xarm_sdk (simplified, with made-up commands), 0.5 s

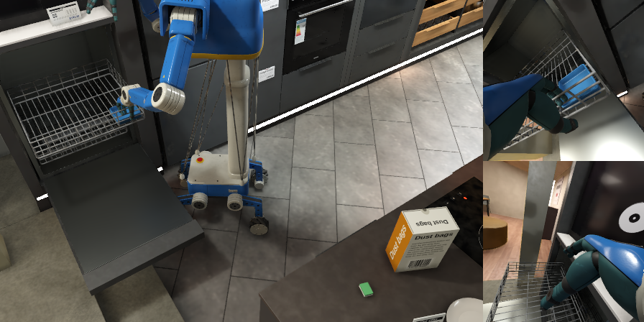R 473 2 1289, 26 48 -84, 96 0 29, 96, tips 15 -12 123, 21 106 124, 4 106 125. L 393 200 891, 4 -3 -100, -73 68 -5, 42, tips 15 -17 125, 21 -75 125, 4 -75 125. Base. Camera -202 1766 2167, 3 -71 -71, -100 -4 0
right.set_servo_cartesian([473.1, 1.6, 1288.5, 160.8, -27.4, 99.2])
right.set_gripper_position(850)
right.move_thumb(15.0, -12.0, 123.1)
right.move_index(21.2, 105.6, 124.3)
right.move_middle(4.0, 106.3, 125.3)
left.set_servo_cartesian([392.7, 199.8, 891.3, -177.0, 0.3, -132.8])
left.set_gripper_position(376)
left.move_thumb(15.2, -17.5, 124.5)
left.move_index(20.5, -75.4, 125.1)
left.move_middle(4.3, -74.5, 124.9)
base.move(0.0, 0.0, 0.0)

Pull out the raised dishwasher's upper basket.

right.set_servo_cartesian([474.6, 1.5, 1288.0, 160.9, -27.4, 99.1])
left.set_servo_cartesian([400.7, 195.8, 933.8, -177.5, 0.2, -132.2])
left.set_gripper_position(585)
left.move_thumb(15.2, -6.5, 124.5)
left.move_index(21.4, -86.6, 125.6)
left.move_middle(4.0, -89.6, 125.0)
